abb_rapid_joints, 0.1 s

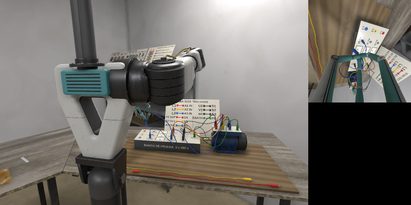R joints 100 12 -105 112 76 -92 114, 552 27 1134, 35 -25 -90, 90 -19 40, 0, tips 0 -3 197, 5 2 200, -5 2 200. Torso joints 523. Base. Camera -462 -307 1461, 94 26 -21, 26 -97 -3
MoveAbsJ [100.3,12.3,-105.5,111.8,76.2,-92.5,113.6], vmax, fine, tool0;
g_MoveTo 0.0;
Set_thumb [0.0,-3.2,197.4];
Set_index [4.6,1.7,200.4];
Set_middle [-4.6,2.0,200.2];
Set_torso [523.1];
Set_base [0.0,0.0,0.0];

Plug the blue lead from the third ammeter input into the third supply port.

MoveAbsJ [98.2,3.0,-108.0,105.2,68.9,-92.9,127.3], vmax, fine, tool0;
g_MoveTo 56.1;
Set_thumb [0.0,22.6,185.4];
Set_index [-35.4,-20.3,175.4];
Set_middle [34.3,-20.2,175.2];
Set_base [0.0,0.1,0.0];
